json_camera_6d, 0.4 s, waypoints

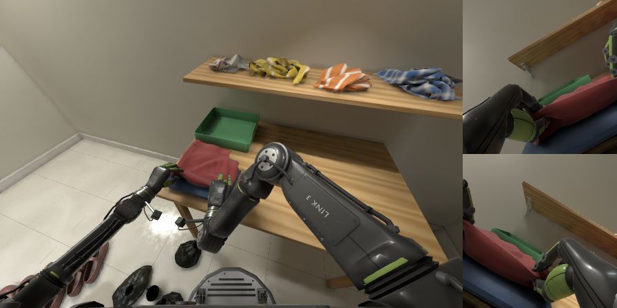R -56 123 635, 2 -10 99, 16 -98 -10, 6, tips 12 36 122, 22 49 125, 4 66 124, -12 47 120, -28 89 109. L -225 86 670, 42 -4 90, -22 97 14, 0, tips 21 -43 122, 21 -60 127, 4 -55 125, -12 -57 120, -28 -51 110. Base. Head 0 46. Camera 605, 0 -70 -72
{"right": {"position": [-0.056, 0.123, 0.635], "rotation": [-0.988, -0.157, 0.000, 0.156, -0.983, -0.101], "gripper": 0.006, "thumb": [0.012, 0.036, 0.122], "index": [0.022, 0.049, 0.125], "middle": [0.004, 0.066, 0.124], "ring": [-0.012, 0.047, 0.120], "little": [-0.028, 0.089, 0.109]}, "left": {"position": [-0.225, 0.086, 0.670], "rotation": [0.878, 0.259, -0.402, -0.219, 0.965, 0.143], "gripper": 0.000, "thumb": [0.021, -0.043, 0.122], "index": [0.021, -0.060, 0.127], "middle": [0.004, -0.055, 0.125], "ring": [-0.012, -0.057, 0.120], "little": [-0.028, -0.051, 0.110]}, "base": [0.000, 0.000, 0.000], "head": [-0.001, 0.800]}

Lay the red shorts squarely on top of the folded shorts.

{"right": {"position": [-0.055, 0.126, 0.638], "rotation": [-0.988, -0.157, 0.001, 0.156, -0.983, -0.098], "gripper": 0.000, "thumb": [0.017, 0.051, 0.117], "index": [0.019, 0.035, 0.119], "middle": [0.004, 0.064, 0.124], "ring": [-0.012, 0.047, 0.120], "little": [-0.027, 0.089, 0.109]}, "left": {"position": [-0.224, 0.089, 0.673], "rotation": [0.879, 0.265, -0.397, -0.221, 0.963, 0.152], "gripper": 0.000, "thumb": [0.020, -0.071, 0.107], "index": [0.019, -0.034, 0.116], "middle": [0.005, -0.045, 0.120], "ring": [-0.012, -0.057, 0.120], "little": [-0.028, -0.051, 0.110]}, "base": [0.000, 0.000, 0.000], "head": [-0.001, 0.801]}
